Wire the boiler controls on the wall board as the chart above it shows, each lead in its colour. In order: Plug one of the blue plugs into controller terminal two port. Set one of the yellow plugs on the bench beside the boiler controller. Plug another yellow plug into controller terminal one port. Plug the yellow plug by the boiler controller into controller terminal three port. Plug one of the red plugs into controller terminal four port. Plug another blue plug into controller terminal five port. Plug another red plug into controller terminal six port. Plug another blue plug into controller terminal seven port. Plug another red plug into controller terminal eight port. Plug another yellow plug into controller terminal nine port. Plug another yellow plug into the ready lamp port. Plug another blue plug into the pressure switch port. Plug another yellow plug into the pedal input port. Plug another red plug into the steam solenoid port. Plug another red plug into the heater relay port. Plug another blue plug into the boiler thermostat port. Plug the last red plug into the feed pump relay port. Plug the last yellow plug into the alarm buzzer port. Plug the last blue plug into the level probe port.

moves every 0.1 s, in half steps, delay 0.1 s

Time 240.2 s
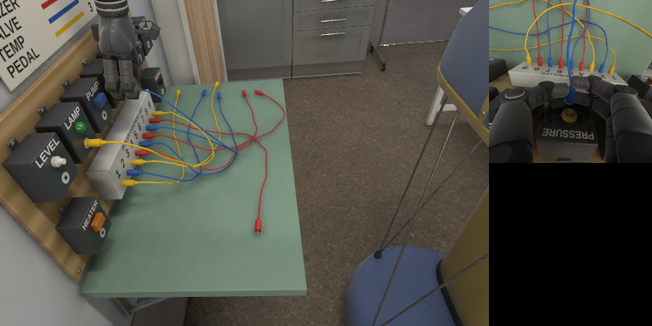C542 R428589418486599501502501400002t500487659i515508660m485515661e509471495

R503496501t500491500i500512501m500506499
Rt500490500i500512501m500507499
R505494503t500494500i500507500m500505500
R517488501t500498500i500502500m500502500
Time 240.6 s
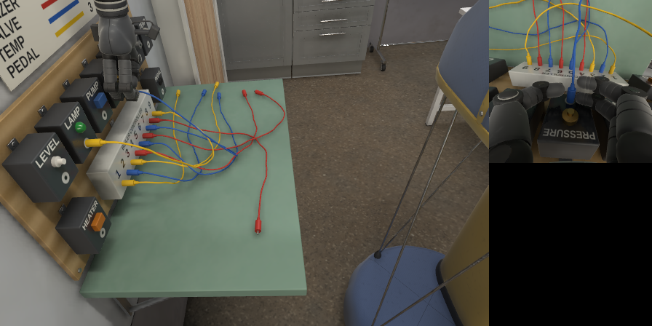C542 R428589419486599501502501400021t500478658i515521660m485520660e509471496

R531482498e511488513
R554468497e520478521
R571458499500502500500t500496500i500504500m500504500e527476531
R570470521499512498500e529490543
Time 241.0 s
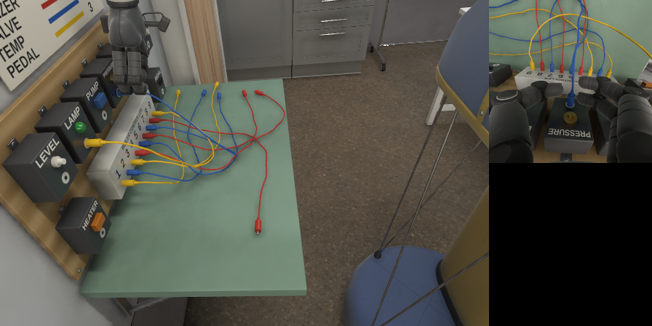C542 R436584419486599501502501400022t500477658i515522660m485522660e512467499

R558490546499526498500e529502549
R538514563499534496500
R522528571499536496500
R512536572501538497500
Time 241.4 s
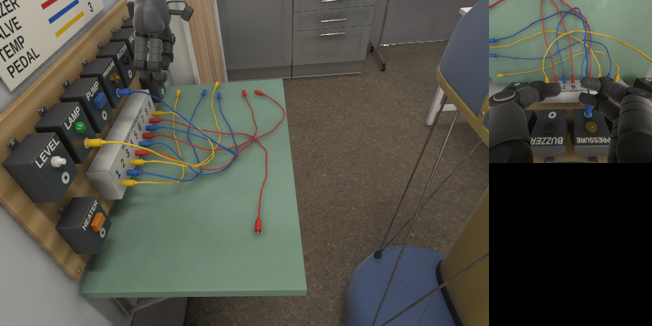C542 R447584429487599502483500401030t500473658i515526660m485525660e519466509

R512536572501538497500e519528544
R515534571499538498500
R514532573500538500500
R514534573500538500500
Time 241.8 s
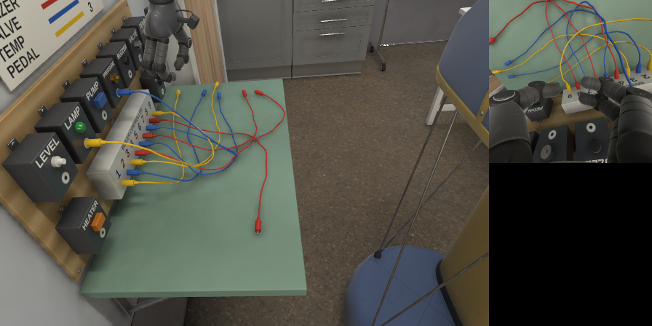C542 R449592445490599505456500410030t500473658i515526660m485525660e523472519

R514534571500538500500e521530537
R514534571502538499500e520526533
R512532572502538499500e523528537
R514534571500536500500e523534537
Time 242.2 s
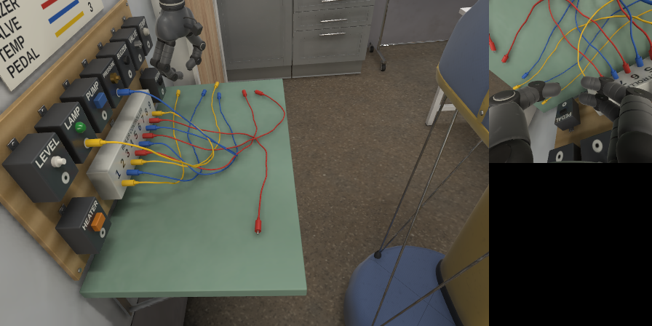C542 R452600461492599508433500426030t500473658i515526660m485525660e528478528

R514534571500536500500e525532538
R514534571500538500500e524532534
R512534572500538500500e524532532
R512534574500538500500e526532533
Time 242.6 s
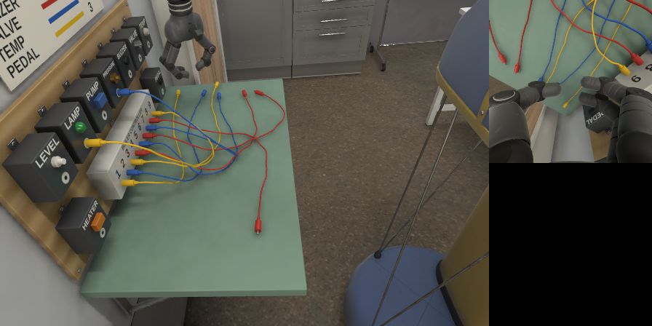C542 R455608477495599509415500447030t500473658i515526660m485525660e534484535

R512532572500538500500e525530532
R514534571500538500500e525532530
R514532571500536500500e524532528
R514532573502538499500e523530526
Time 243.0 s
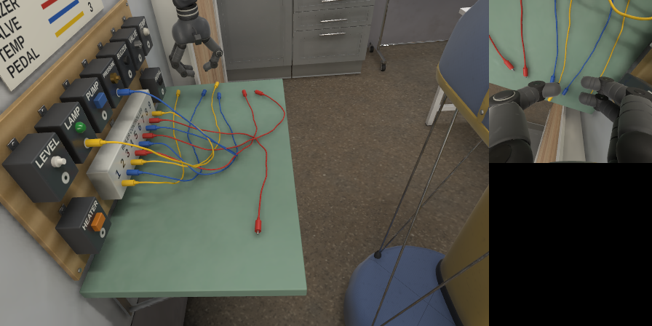C542 R457616493498599510404501473030t500473658i515526660m485525660e540490542

R514532573502538499500e523530524
R514534573500538500500e525532525
R512534572501536502500e525528523
R512534572501538502500
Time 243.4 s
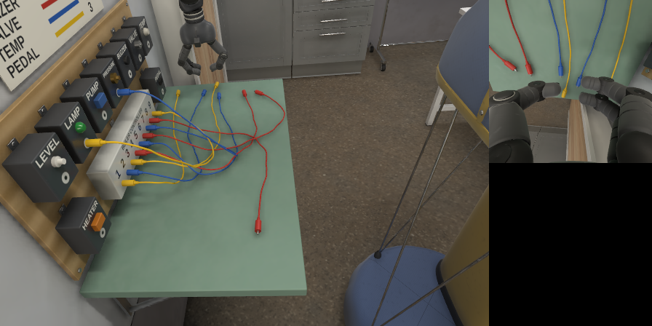C542 R460623509501599510400501501030t500473658i515526660m485525660e546496548

R514534571501538502500
R513540570502536499500
R512546559502530499500
R508548535501518502500e501526504
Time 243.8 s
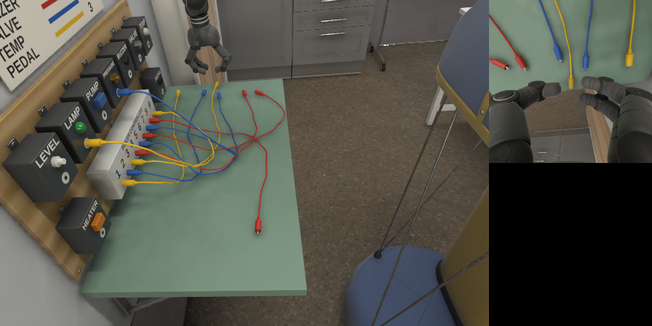C542 R462632524504599510404501528030t500473658i515526660m485525660e551502552

R504542513
R502522499
hold
hold
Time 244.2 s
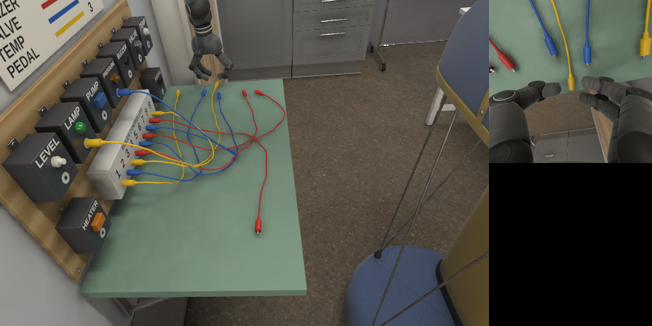C542 R463640528504599510405500533030t500473658i515526660m485525660e551506553

hold
hold
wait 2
R501508497500508500500t500503500
R499520496500516500500t500506499i500497499m500497499
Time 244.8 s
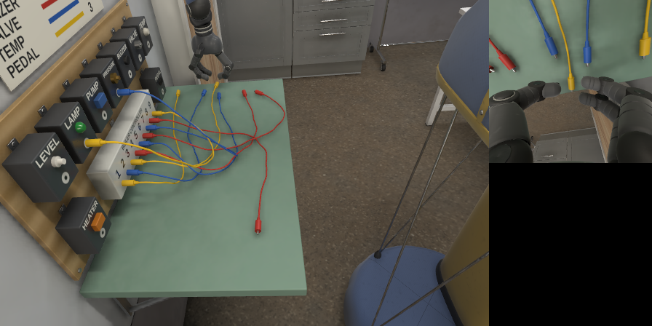C542 R463640528503599510405500533030t500473658i515526660m485525660e551506553

R499534496502518499500t500504500i500497500m500497500
R497538499502518499500t500502499i500498499m500498499
R499536498t500505497i500495498m500495498
R501528497t500499500i500499500m500499500
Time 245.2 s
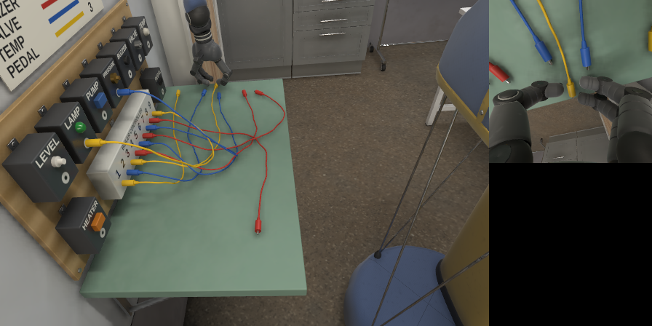C542 R462647528505599510410501544023t500478658i515523660m485523659e548510551

R503514497t500503499i500496499m500496499
Rt500498501i500500501m500500501
Rt500504499i500497500m500497499
Rt500504499i500496500m500496499
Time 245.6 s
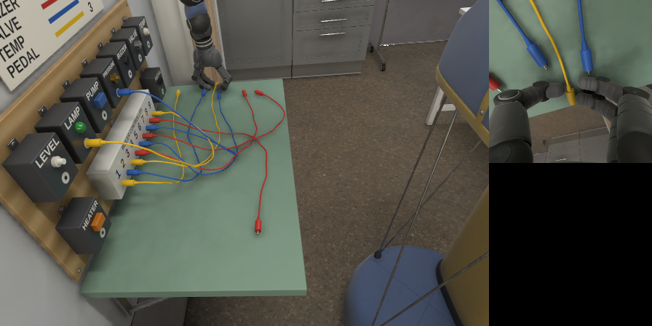C542 R462651528505599510411500545018t500480657i515520658m485520658e547512551

Rt500508497i500494498m500493498
Rt500508497i500493498m500493498
Rt500508497i500494498m500493498
Rt500507497i500495499m500493498
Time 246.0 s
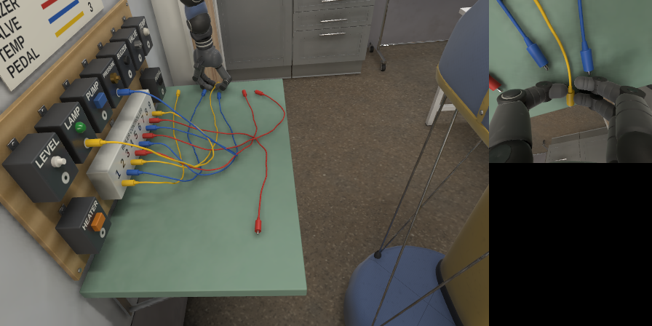C542 R462651528505599510411500545007t500485655i515514657m485516657e547512551

Rt500508497i500495499m500492498
Rt500508496
Rt500509496i500495499m500491498
R502496499m500490497
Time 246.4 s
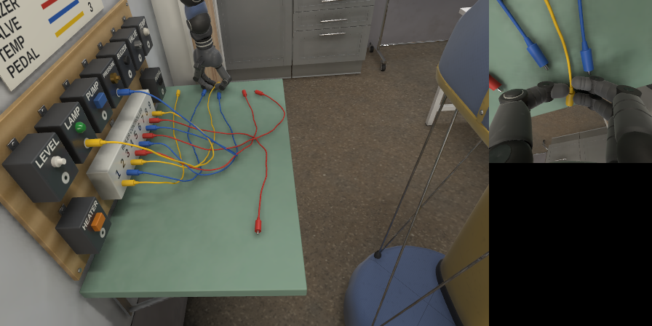C542 R462651528505599510411500545004t500487657i515510657m485515658e547512551

Rt500510495i500495499
R501494497m500490496
R501484497t500510494i500495498m500489496e494494496
R501472497e503488501
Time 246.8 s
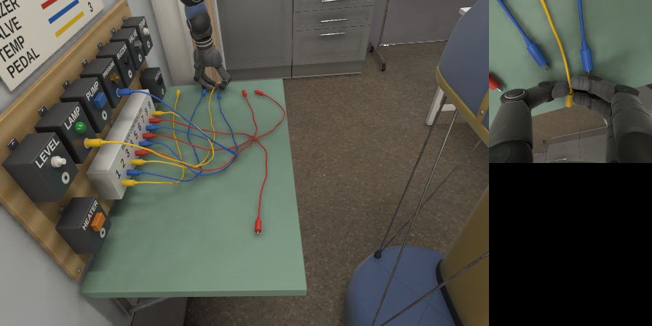C542 R462651528505599510411500545001t500488658i515508657m485514659e547512551

R501466497e503488501
R504470499t500511493m500489496e503492501
R499478498
hold
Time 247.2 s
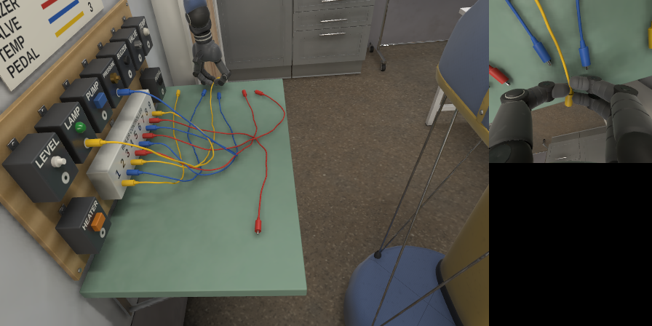C542 R462645528505599510411500545000t500487658i515507657m485514659e548508552

hold
hold
R503496497
hold
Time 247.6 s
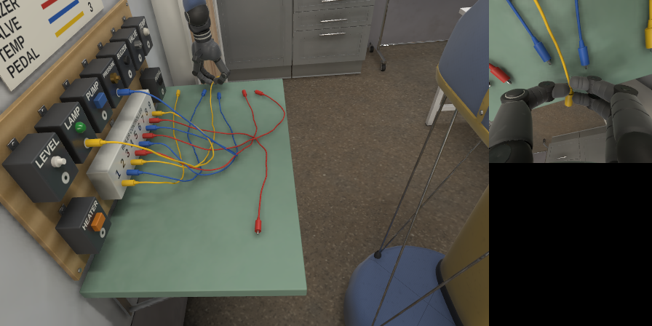C542 R462645528505599510411500545000t500488658i515507657m485514660e548508551

hold
hold
R501476497
R501456496500496500500t500516490i500492496m500485493
R499454485500482500500t500517489i500491495m500484492
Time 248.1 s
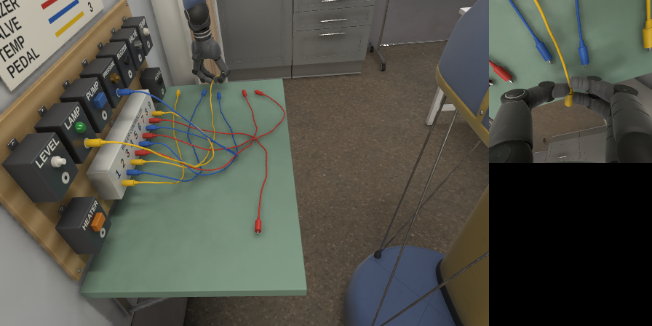C542 R462642528505599510411500545000t500488658i515507657m485514660e549508552

R496466476500470500500
R496480470500464500500i500491495m500483492
R494486470500460500500e489488491
R494488470499460498500e485484488
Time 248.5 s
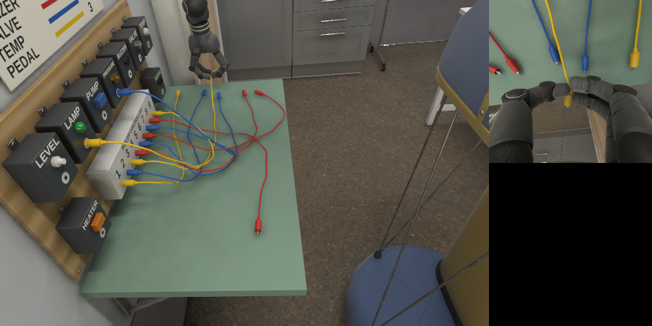C542 R461637523503599510403500524000t500489659i515506657m485513659e549504552

R494488468500460500500
R496490470500462500500
R497486472500462500500
R496488470500460500500
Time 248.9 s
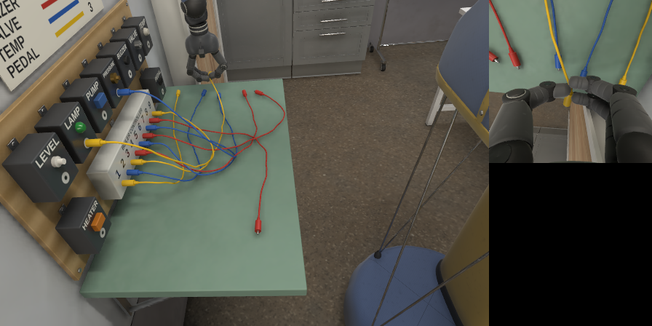C542 R459635517500599511400501495000t500489658i515506657m485512660e547501550

R496488470500460500500
R494488470500462500500e491490492
R494488470500460500500e488486489
R496488470500460500500
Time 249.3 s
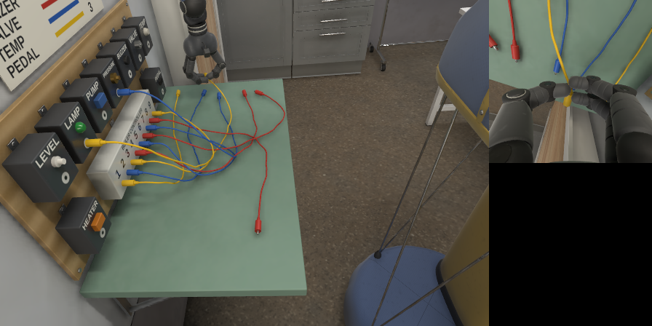C542 R458633511497599510406501466000t500489658i515506657m485512660e546499549

R496488470500462500500
R494488470498462501500
R494490470500460500500e499520503
R496490470500460500500e499522503
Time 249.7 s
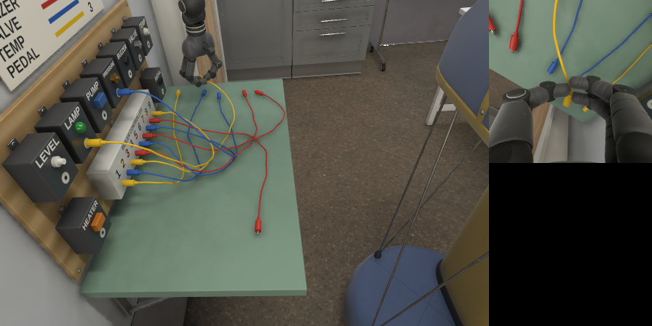C542 R456631505494599509420501440000t500489658i515506657m485512660e544497547

R497490472500460500500
R494488470501462502500
R496488470501462502500
R496488470500460500500
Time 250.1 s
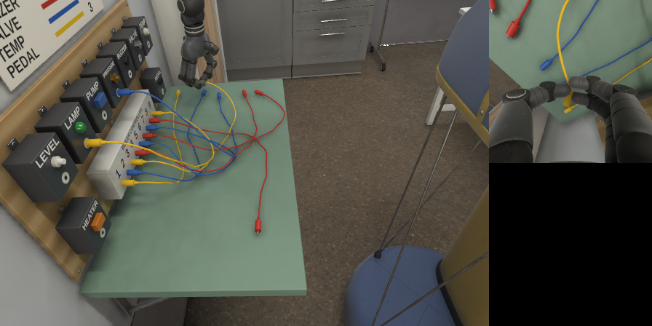C542 R455630499492599507441501419000t500489658i515506657m485512660e544498547

R494488470500460500500e495506497
R494488470499462503500e499522503
R497490472499462503500
R495490472501460502500
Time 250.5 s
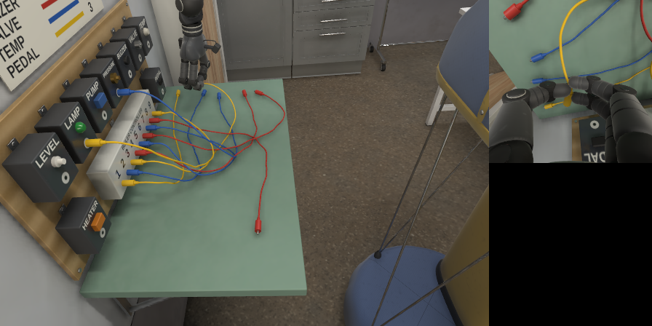C542 R453628493490599504467500406000t500489658i515506657m485512660e543499547

R488490470501460502500
R468496475500468500500
R447504482500476500500
R442508490e459504465
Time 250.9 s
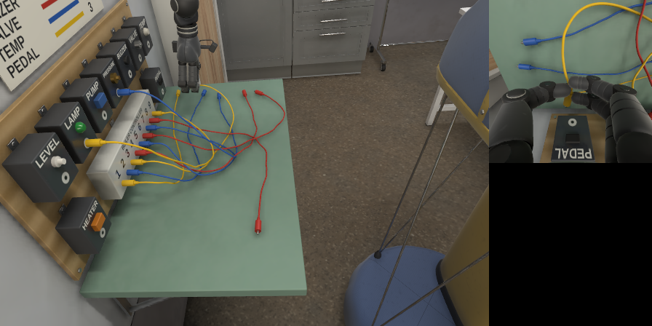C542 R448627488489599501492500400000t500489658i515506657m485512660e540499545

R451508498501496502500t500512492i500494497m500488494
R473502501t500509495i500497499m500490496
Rt500508496i500498500m500491497
Ri500498499
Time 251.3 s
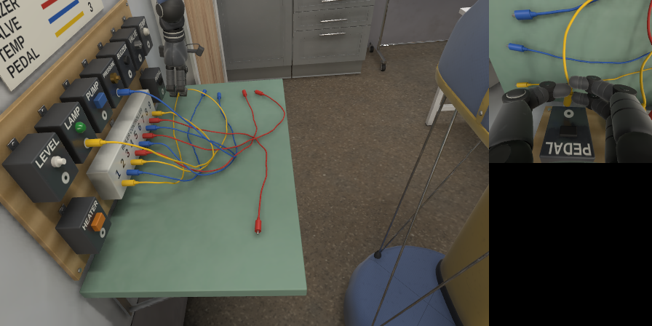C542 R439629487488599501496500400000t500489659i515507658m485513660e534499539

R503496497t500506496i500499499m500493497
R501498497500500500500t500504498i500501500m500495498
R501498497
hold
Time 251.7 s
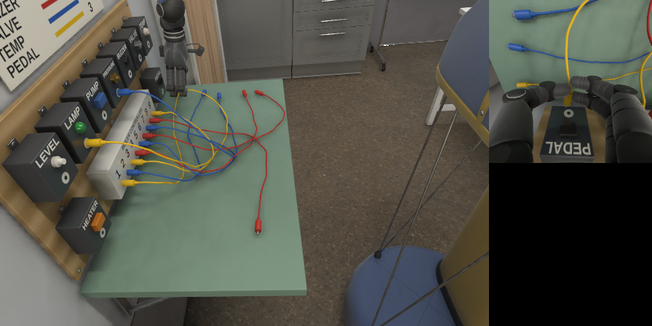C542 R439629487488599501496500400000t500488659i515509659m485513661e534500539

hold
hold
R501496497501494502500
R497496497501488502500
R495494497501484504500
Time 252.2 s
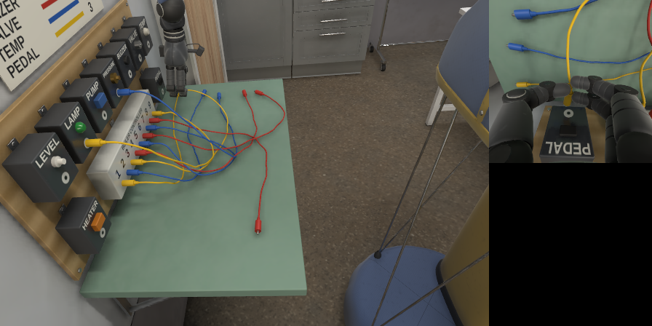C542 R439629487488599501498500400000t500488660i515509659m485513661e534500539

R491494497503484503500
R487494498503490503500
R482496498501496502500
R480496498
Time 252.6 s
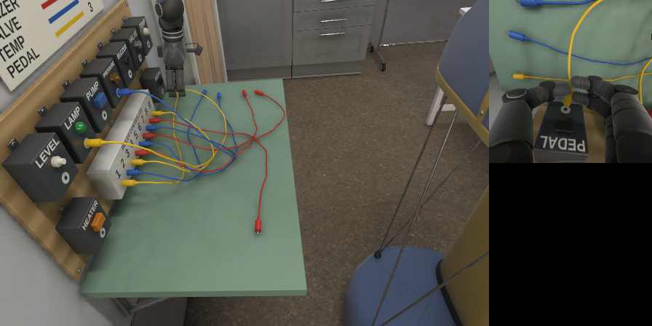C542 R436629487486599501508502400000t500488660i515509659m485513661e533499539

R482496498
R482496498
R480496498
R480494498
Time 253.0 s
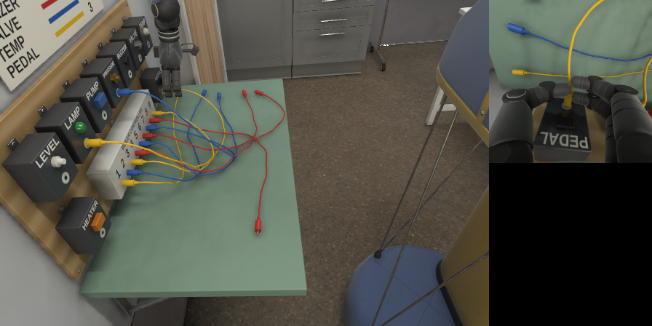C542 R434629488486599500508502400000t500488659i515509659m485513661e532500537

hold
hold
R496494495
R503494495t500500498i500502500m500497498
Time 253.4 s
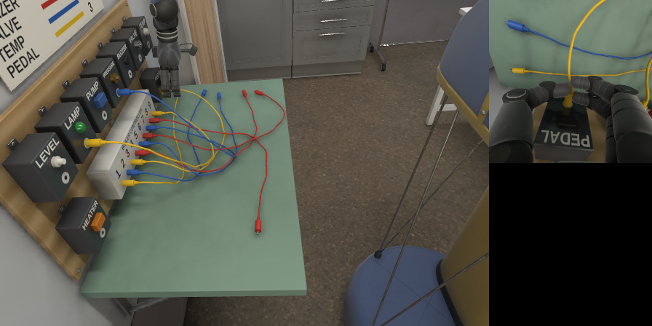C542 R433629488486599501508502400000t500489659i515509659m485514661e531500537

R503496497t500494500i500508501m500503499
R502496499t500490501i500511501m500507499
R501494502t500490501m500508499e497498497
R503494503t500493500
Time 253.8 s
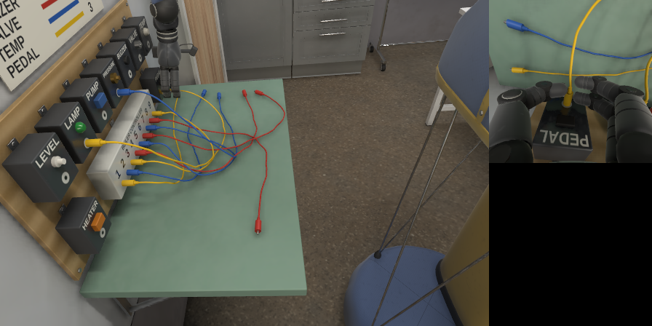C542 R432629488485599500508502400014t500481659i515517660m485518660e532500537

R517488501t500498499m500502500
R533482497i500501500
R554466497
R571456491500498500500e543482534
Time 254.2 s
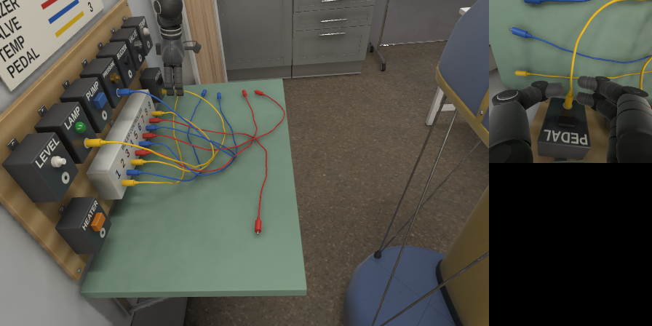C542 R437627488485599501508502400021t500477659i515520660m485521660e534498539

R583458472500492500500e539482529
R586472450501486497500e528488520
R578490430501478496500e508496506
R568502414501472496500e492500494
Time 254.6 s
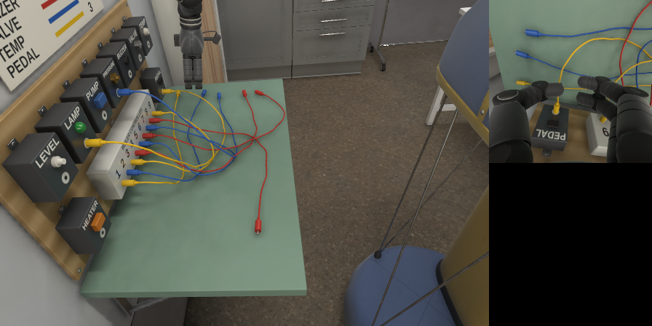C542 R454620481485599500515502401021t500477659i515521660m485521660e543494546

R566508408501470497500e483500487
R566508408499470498500e483500487
R567508410499470498500e480502484
R567506410499470498500e473504477
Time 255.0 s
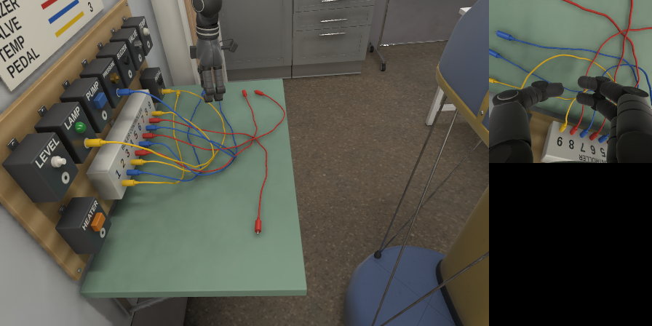C542 R468622462486599497536502407021t500477659i515521660m485521660e540493543

R564508407499470498500e468506473
R559508406499470498500e461506465
R558510402499470496500e457504460
R555508401499468496500e452504451
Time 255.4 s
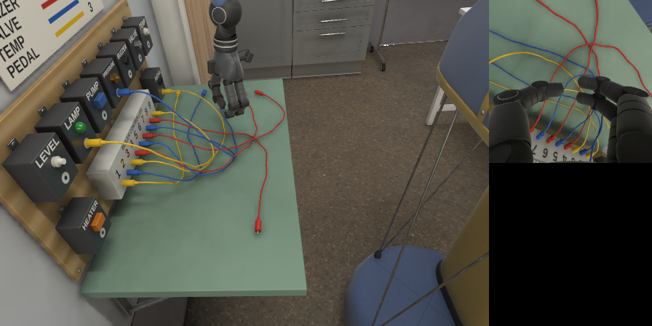C542 R481624442488599495556502417021t500477659i515521660m485521660e533493537

R549508401499468498500e447508444
R544508399500466500500t500496500i500504500m500504500e443508437
R539510396499466498500i500505500m500505500e442506429
R534510394499466498500t500496500m500504500
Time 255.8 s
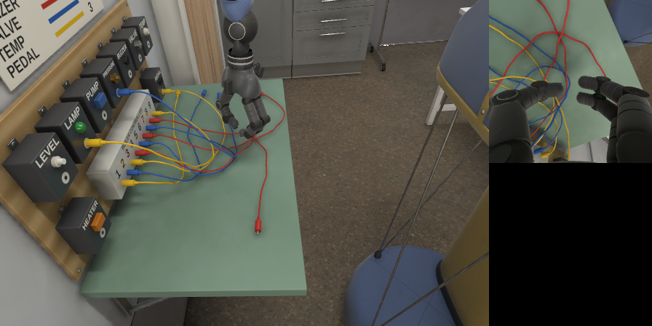C542 R491626421491599493574502433025t500476659i515523660m485523660e520493524

R527508392499464498500
R522508391499464498500
R516510391499464498500e445510407
R511510389500464500500e448508402
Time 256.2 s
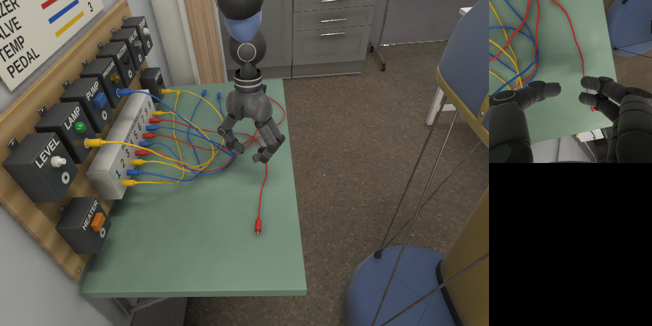C542 R496629399495599491589501455030t500473659i515526660m485526660e507495505

R508510387500464500500e453510404
R510514391499464498500e459516404
R510518398499466498500e465520408
R509526408498470501500e471526415
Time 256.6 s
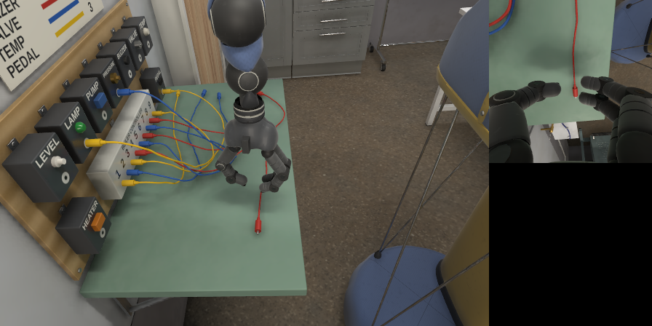C542 R497632376498600490598500480030t500473659i515526660m485526660e496496482

R505536441498482501500
R503538478498492501500
R502526499
hold
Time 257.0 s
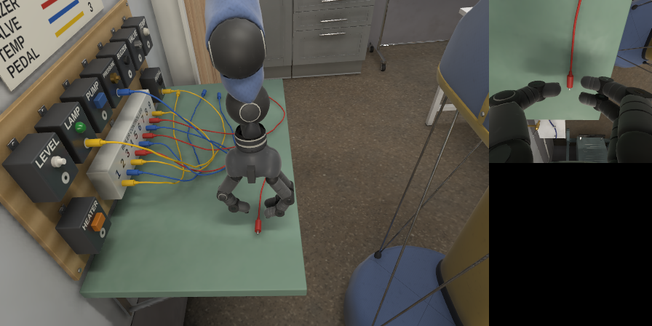C542 R498640366500599490600499492030t500473659i515526660m485526660e492502469

hold
hold
hold
hold
